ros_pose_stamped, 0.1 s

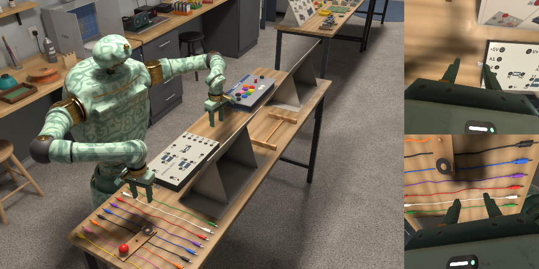R 545 -257 91, 0 0 -100, -96 -28 0, 53. L 466 281 113, -1 0 -100, -2 -100 0, 52. Base. Camera 1391 -849 1035, -55 61 -56, 76 64 -5
right_pose: {position: {x: 0.5449, y: -0.2567, z: 0.0913}, orientation: {x: -0.800, y: 0.600, z: 0.000, w: 0.001}}
right_gripper: {position: 0.0525}
left_pose: {position: {x: 0.4659, y: 0.2815, z: 0.1129}, orientation: {x: 1.000, y: -0.012, z: -0.004, w: 0.001}}
left_gripper: {position: 0.0519}
base: {forward: 0.0000, left: 0.0000, turn_left: 0.000}

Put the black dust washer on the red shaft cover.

right_pose: {position: {x: 0.5448, y: -0.2549, z: 0.0919}, orientation: {x: -0.800, y: 0.599, z: -0.001, w: 0.000}}
left_pose: {position: {x: 0.4658, y: 0.2833, z: 0.1124}, orientation: {x: 1.000, y: -0.012, z: -0.004, w: 0.002}}
base: {forward: 0.0047, left: -0.0285, turn_left: -0.027}
